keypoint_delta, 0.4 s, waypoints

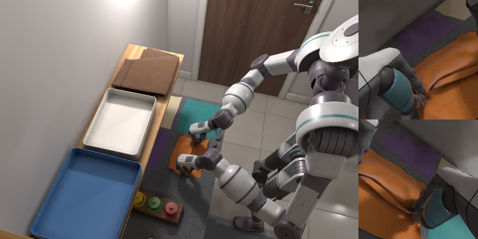R 151 1501 919, -1 100 0, -97 -1 24, 0, tips 21 43 154, 31 58 154, 5 57 153. L 89 1502 739, -2 100 0, 96 2 -29, 0, tips 22 -38 152, 30 -56 152, 6 -56 152. Base. Camera 1522, 3 82 58, 100 -4 0

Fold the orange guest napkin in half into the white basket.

R499503500500499502500499502t504535486i497482492m501493496 L499500499t502473491i499514493m500504498 B500500500
